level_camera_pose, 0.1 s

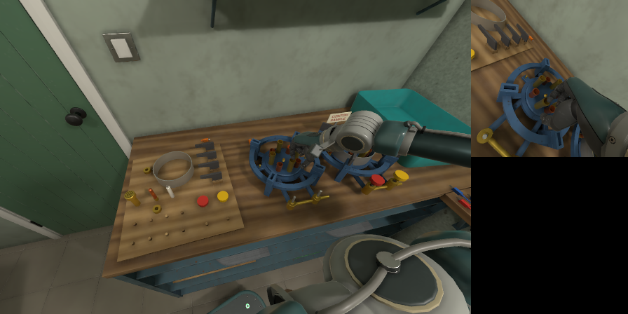R 207 448 384, 0 100 0, -48 0 88, 15, tips 16 26 124, 15 68 125, 6 43 71, -10 41 64, -22 40 57. Base. Head -28 48. Camera 582, 0 74 67, 100 0 0
R552612346500600500452500588015t500500500i500500500m500500500r500500500l500500500 B500500500 E500500

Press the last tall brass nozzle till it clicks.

R552614346500600500452500588015t499500500i500499500m500500501r500500501l501500501
